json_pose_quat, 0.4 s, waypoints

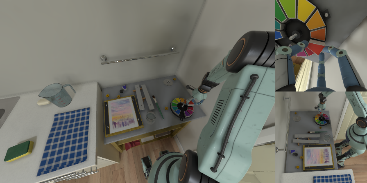R 335 -336 61, 0 -4 -100, 1 -100 4, 35, tips 0 -47 147, 12 8 148, -11 8 147. Base. Camera 46 191 700, 61 -16 -78, -25 -97 0
{"arm": {"position": [0.335, -0.336, 0.061], "rotation": [0.019, 1.000, 0.006, 0.002], "gripper": 0.035, "thumb": [0.000, -0.047, 0.147], "index": [0.012, 0.008, 0.148], "middle": [-0.011, 0.008, 0.147]}, "base": [0.000, 0.000, 0.000]}

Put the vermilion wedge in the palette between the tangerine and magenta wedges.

{"arm": {"position": [0.334, -0.336, 0.056], "rotation": [0.019, 1.000, 0.008, 0.002], "gripper": 0.020, "thumb": [0.000, -0.039, 0.146], "index": [0.011, 0.003, 0.146], "middle": [-0.010, 0.003, 0.146]}}
